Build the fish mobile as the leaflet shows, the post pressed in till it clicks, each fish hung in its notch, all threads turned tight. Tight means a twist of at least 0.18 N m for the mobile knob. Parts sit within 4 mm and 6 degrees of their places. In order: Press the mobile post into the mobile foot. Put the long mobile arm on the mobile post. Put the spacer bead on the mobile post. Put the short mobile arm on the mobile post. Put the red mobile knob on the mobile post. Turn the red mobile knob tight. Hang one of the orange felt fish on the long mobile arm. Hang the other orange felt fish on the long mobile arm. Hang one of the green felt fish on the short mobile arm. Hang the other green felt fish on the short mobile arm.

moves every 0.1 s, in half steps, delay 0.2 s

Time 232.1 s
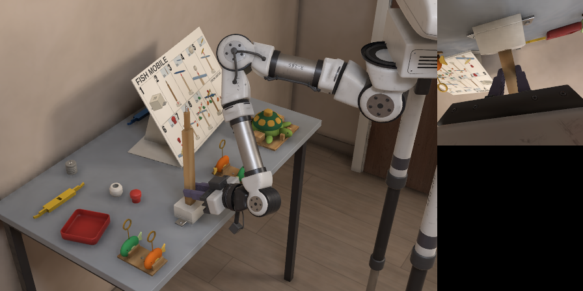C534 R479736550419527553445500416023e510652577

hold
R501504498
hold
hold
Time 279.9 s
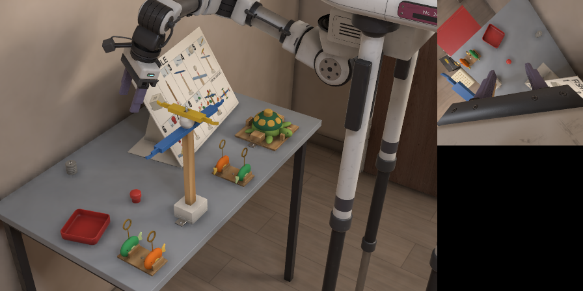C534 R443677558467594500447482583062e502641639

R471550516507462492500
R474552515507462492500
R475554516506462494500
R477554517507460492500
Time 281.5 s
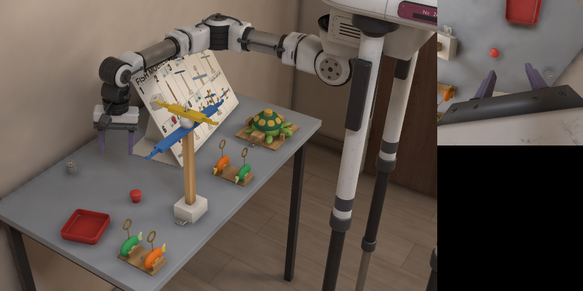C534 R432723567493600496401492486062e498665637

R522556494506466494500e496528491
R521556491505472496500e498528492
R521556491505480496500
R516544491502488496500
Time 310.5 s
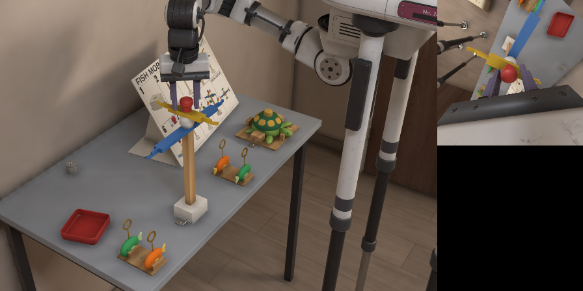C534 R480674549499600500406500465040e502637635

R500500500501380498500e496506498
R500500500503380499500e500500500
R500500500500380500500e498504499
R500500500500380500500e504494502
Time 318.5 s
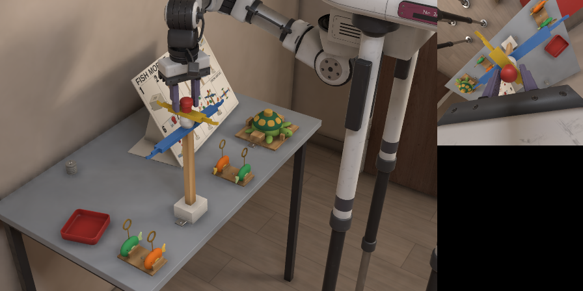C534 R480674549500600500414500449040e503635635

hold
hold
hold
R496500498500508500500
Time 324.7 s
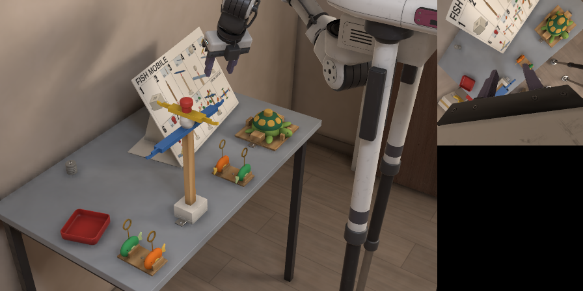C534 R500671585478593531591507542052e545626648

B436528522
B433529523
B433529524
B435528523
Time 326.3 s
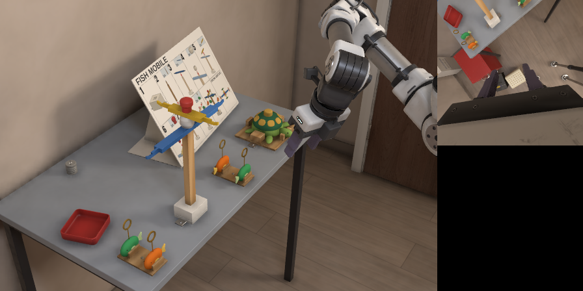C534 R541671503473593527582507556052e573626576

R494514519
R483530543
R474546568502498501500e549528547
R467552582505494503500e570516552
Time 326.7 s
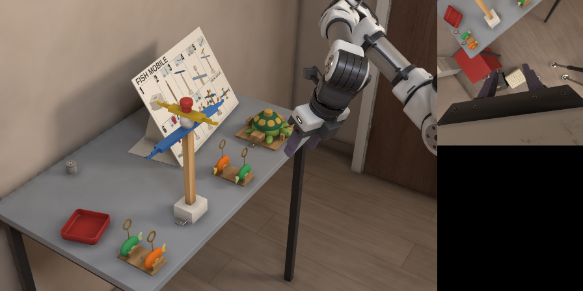C534 R540673505473593527582507556052e575629579

R464558592511490506500e572524555
R462558595511486508500
R461560597511484508500
R460558599513484509500
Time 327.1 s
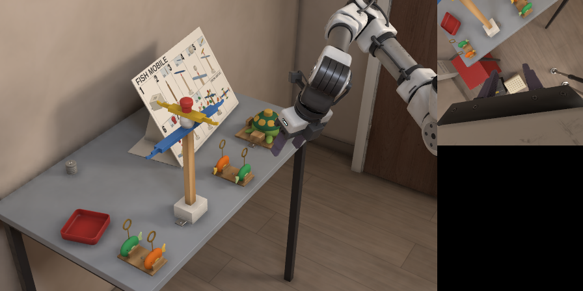C534 R534684521470591530579507560052e588635589

R462556600513486509500
R462554600513486509500
R461554602514486508500
R461556602514484508500
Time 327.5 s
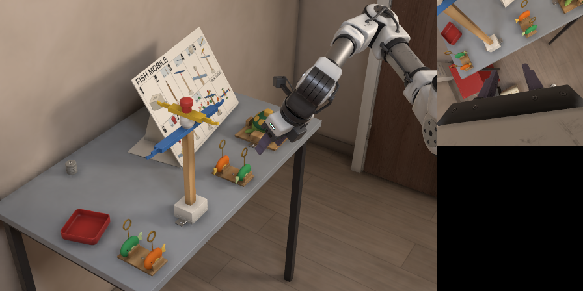C534 R526696541462586533572506569052e602644597

R462554600513484509500
R462554600513486509500
R463552601513486509500
R464554599511486508500
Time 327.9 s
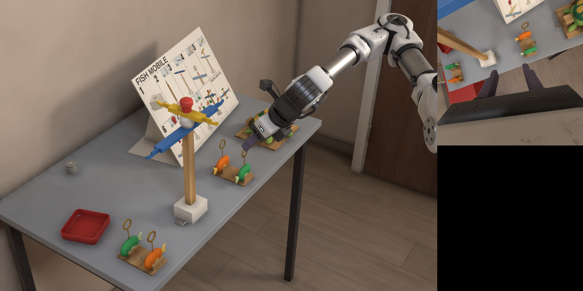C534 R518707561453581536564503576052e614651600

R469552595511486508500e545528506
R471550587511488508500
R478544574508490507500
R481538560
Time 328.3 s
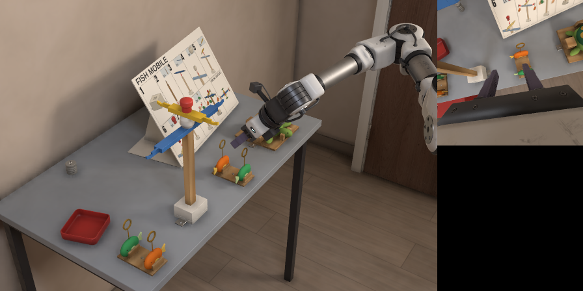C534 R511718580446575538557500582052e622658602

R486528542502498501500
R488520526
R493510512
R496506507
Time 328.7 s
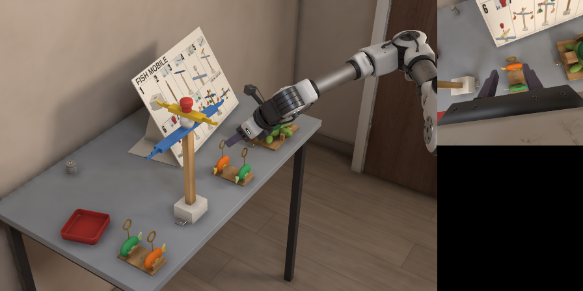C534 R507725591443573538554498584052e624662602

hold
R500500500
hold
hold
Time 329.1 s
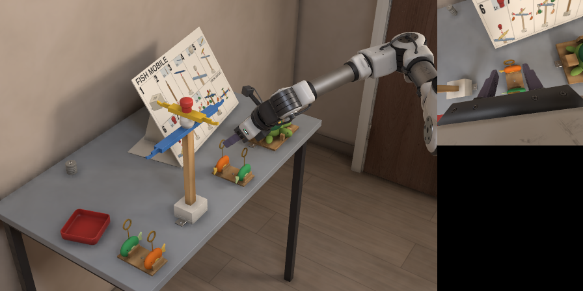C534 R507726592443573538554498584052e623662602

hold
R488510505
R478520511502498501500
R472528514
R475526516
R480524512e480514498
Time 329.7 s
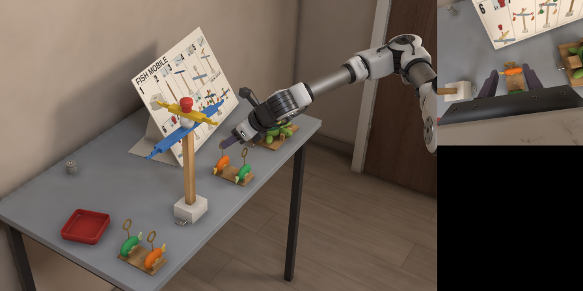C534 R503729594443573538553498585052e621665602

R485520510e485510499
R487516507e491508500
R490512506e496510500
R494504503e496502500
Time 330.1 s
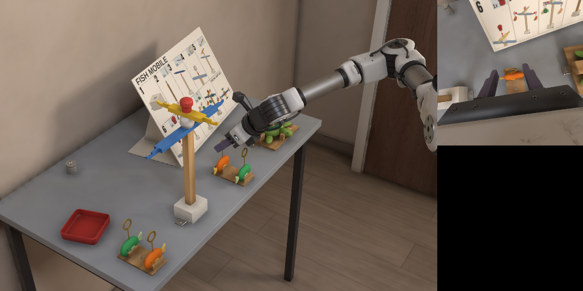C534 R500734596443573538553498585052e618667602

R499502502e500500500
hold
hold
hold
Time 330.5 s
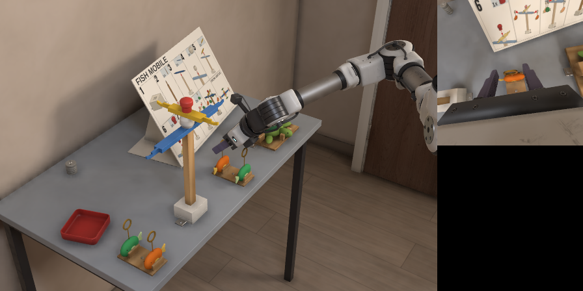C534 R499734597442573538553498585052e617668602

hold
hold
hold
R500500500500500500472
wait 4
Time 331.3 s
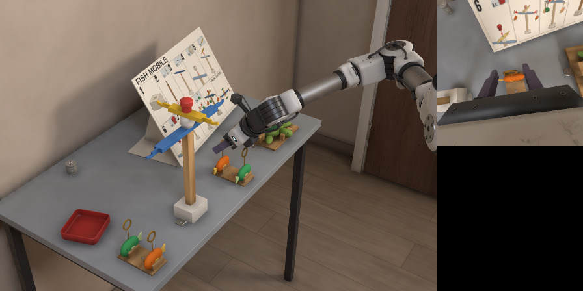C534 R499734597442573538553498585052e617668602

hold
hold
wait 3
R500476500
R498452499500498500500
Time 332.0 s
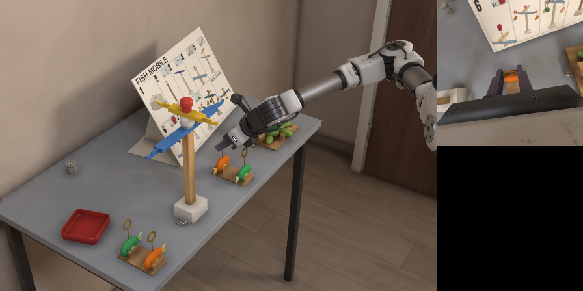C534 R499734597442573538553498585028e617668602

R499436497500488500500
R500440496500478500500e525444500
R498448495498468499500
R498460495498464499500
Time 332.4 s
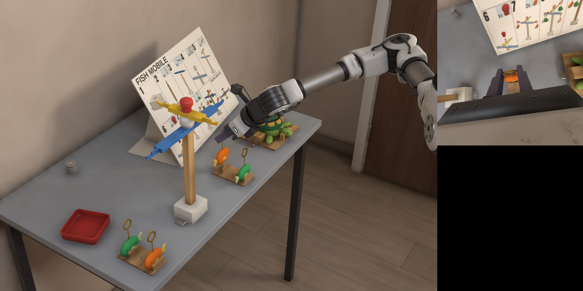C534 R499724596440572534547498588028e620660602

R499464493498460499500
R502468492500460500500
R502466492500460500500
R502466492500460500500e515460492
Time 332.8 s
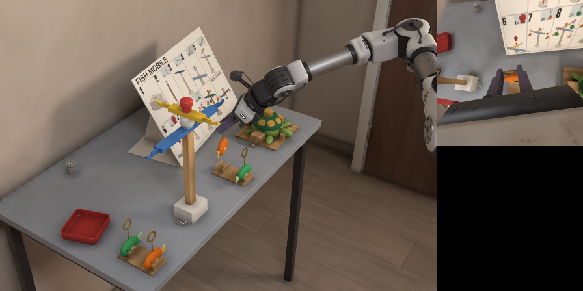C534 R499716595434573516522498598028e625651601

R504466493500460500500e515472494
R504468493500460500500
R504468493498462499500
R505468491498460499500
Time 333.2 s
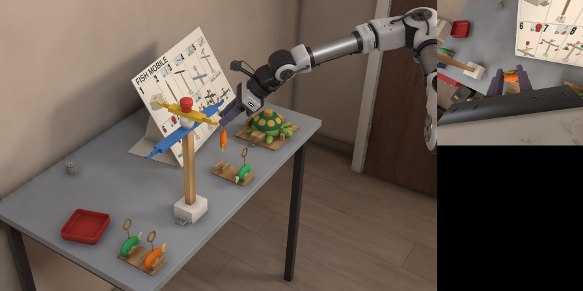C534 R500709594432573498495498600028e629645600

R506468489500460500500
R507468490500460500500
R507466490500460500500
R507466490498460499500
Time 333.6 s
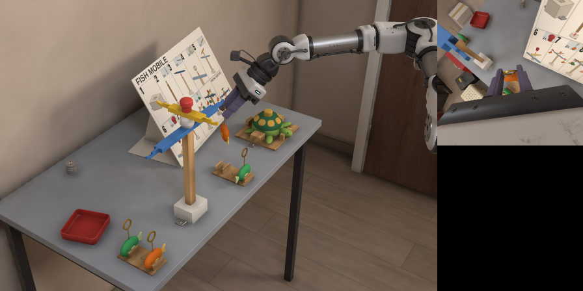C534 R501703592435574479469499595028e630654601

R506468489500460500500
R507468488500460500500
R507468488500460500500
R507468488498460499500
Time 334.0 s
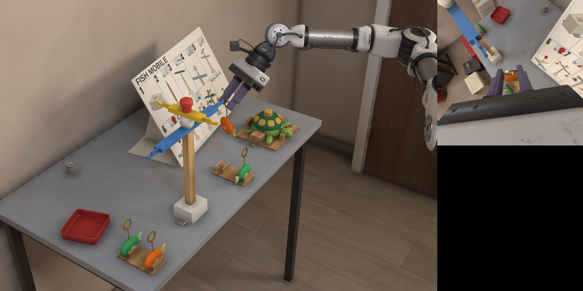C534 R502696590444573462444499583028e626659602

R505472487501462498500
R504476484501466498500
R499480481500472500500
R496488482498478499500
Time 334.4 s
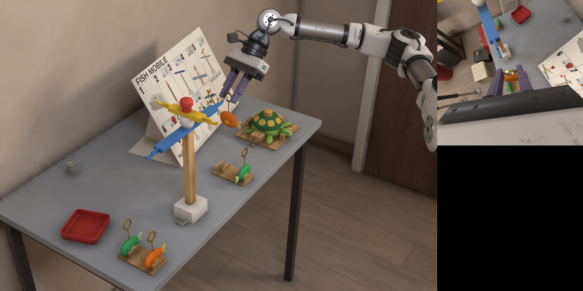C534 R504690587456574449424500565028e619660602

R492498482500484500500
R492502482500490500500
R493502487
R497502494500498500500
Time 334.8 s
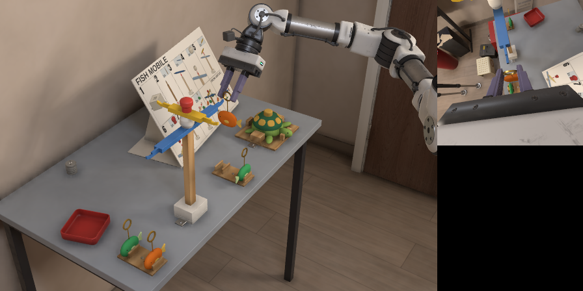C534 R502689583463574444417500555028e613660601

hold
hold
hold
R495500493
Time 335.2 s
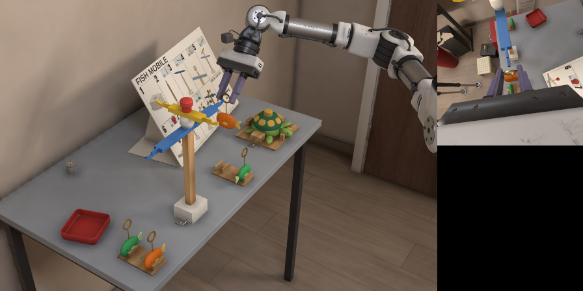C534 R502689583463574443416500554028e613660601

R489500483498498499500
R485502478
R485504478
R487508482499500502500
R490510485
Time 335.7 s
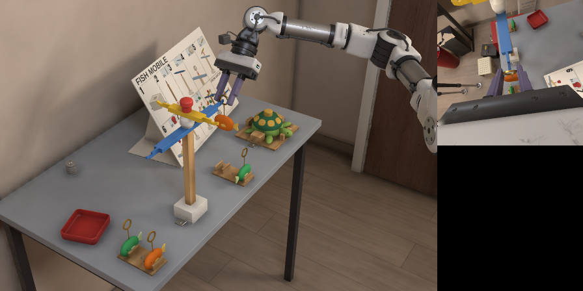C534 R500690580464573442416501554028e610660601

R493512492
R496510495
hold
hold
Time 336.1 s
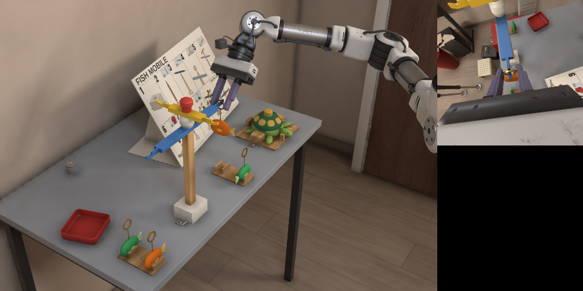C534 R498692577464573442415501553028e609662601

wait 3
R501502503
hold
hold
R500500500
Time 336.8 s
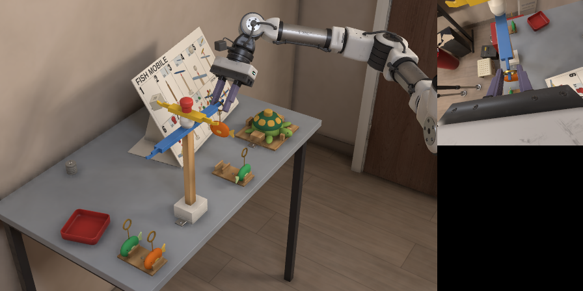C534 R498692577464573442416500553028e609662601

hold
hold
R500500500500500500514
hold
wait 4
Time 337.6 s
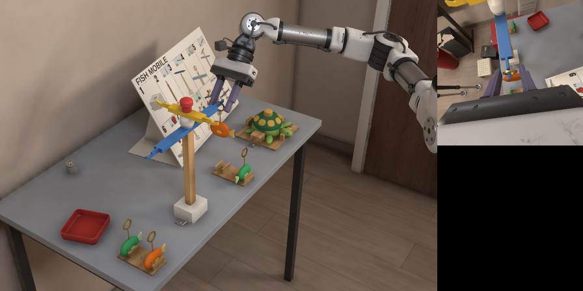C534 R498692577464573442416500554042e609662601

hold
hold
R508482514
R520462529500500500510
R538438539504498502500
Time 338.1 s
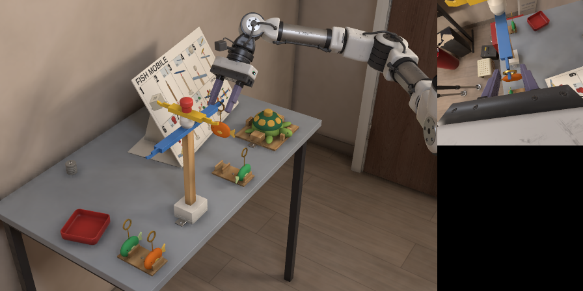C534 R498691578464573442415501553042e610662601

R553428529506492501500e538456500
R565432497514484503500
R570444459519476506500
R562466427523470508500
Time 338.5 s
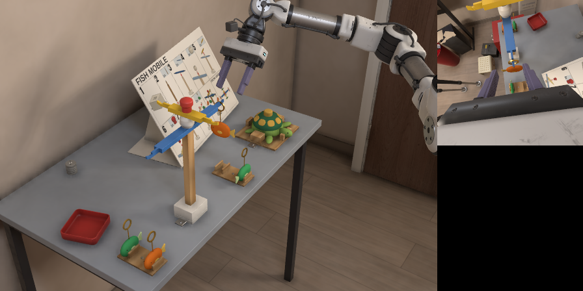C534 R508678583465575444413497549052e616654601

R550482411525468509500
R534498400525468509500
R524506397525470509500
R510514394523470508500
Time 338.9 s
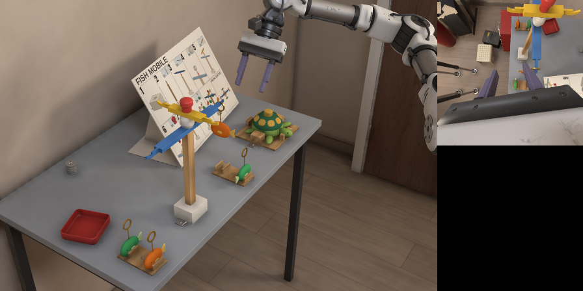C534 R519673567471582451406484529052e624649601

R499520397525470509500
R485526398525468509500e450470491
R476528401525468509500
R466532407523470508500
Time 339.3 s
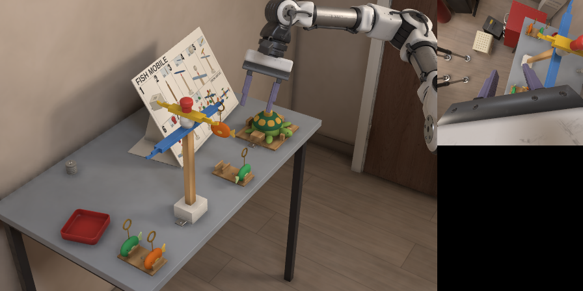C534 R519677546475588460403475505052e618644600

R456536413525470509500
R448542420525470509500
R440542422525470509500
R433544430524470511500
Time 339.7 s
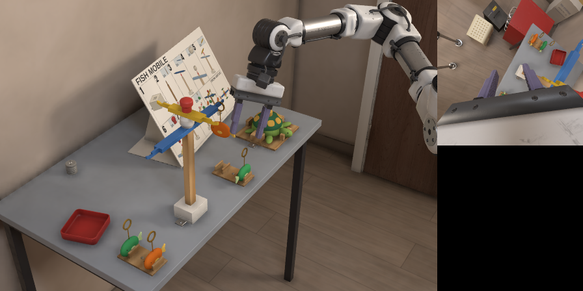C534 R511684528477593471407471479052e600639595

R430546437524470511500
R426550444524470511500
R421550448527470510500
R418552453527470510500
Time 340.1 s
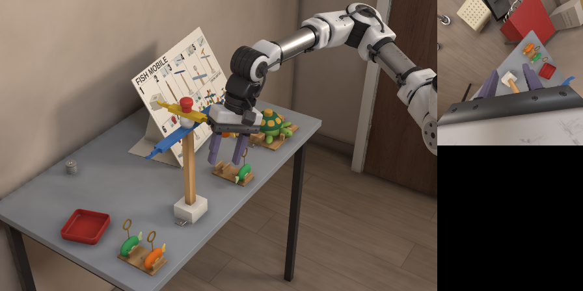C534 R498694514476595481416470455052e580638586

R415554459526470512500
R413558467524470511500
R415560472524470511500
R418562478522474510500
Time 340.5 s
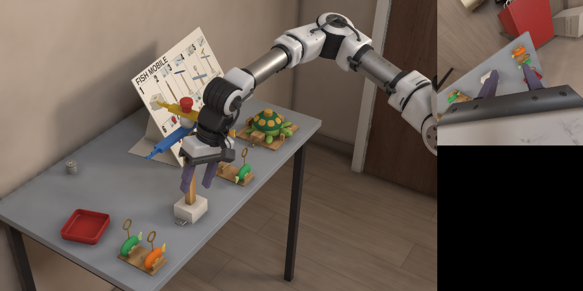C534 R481705505472596493430475433052e562640573

R427562483520476509500
R439558490515482506500
R453552495511488506500
R469540499
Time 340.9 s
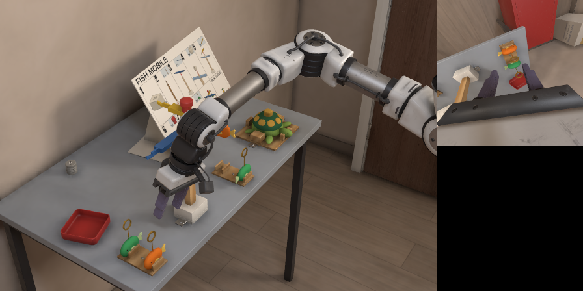C534 R467717501468595501444482419052e551646562

R481530501
R492516502
R496510503
hold
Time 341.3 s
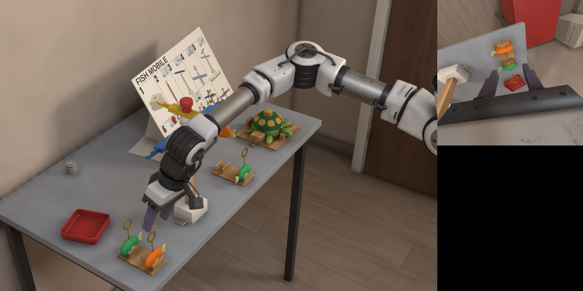C534 R462723501467594502446483418052e548650559

hold
hold
R496520498
R492538498
R489548499
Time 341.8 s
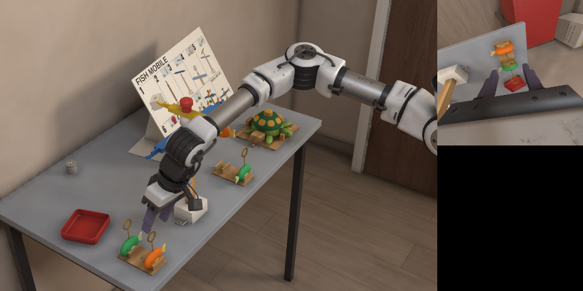C534 R462724501466594502446483418052e548651559

R487540500
R490530501
R493522501499500502500
R496512500
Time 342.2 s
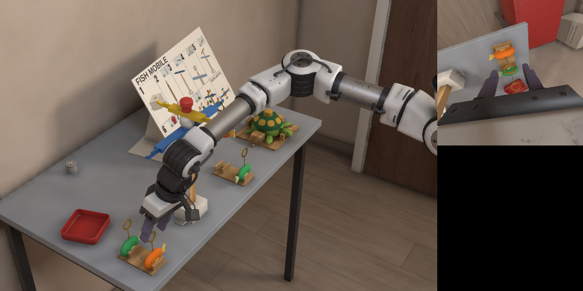C534 R460733500467594502446483418052e546656557

hold
R498500499
hold
hold
